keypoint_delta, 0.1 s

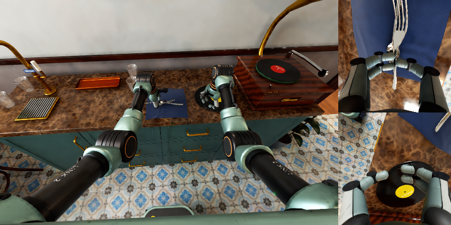R 220 587 529, -4 99 11, -54 -11 83, 24, tips 0 -21 129, 12 20 130, -12 20 130. L -69 608 573, 15 93 33, 6 32 -94, 0, tips 0 10 129, 12 -7 131, -12 -7 131. Base. Camera 1559, 0 78 62, 100 0 0

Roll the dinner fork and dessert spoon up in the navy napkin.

R500500500498499503503500496t500500500i500500500m500500500 L515511500498502495498499504t500495499i500509493m500510492 B500500500
